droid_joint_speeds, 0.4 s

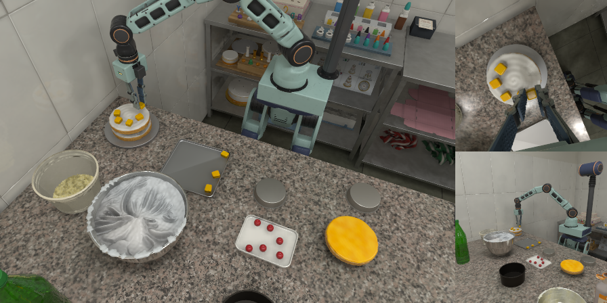R joints 49 41 -9 77 6 64 43, 367 -477 999, -1 1 -100, -98 20 1, 22. Torso joints 383. Base. Camera 1096 137 1784, -61 -22 -76, -37 93 3

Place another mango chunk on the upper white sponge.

[0.07, 0.18, 0.00, -0.12, 0.03, -0.06, -0.07, 0.84, 0.000, 0.000, 0.000, 0.000]
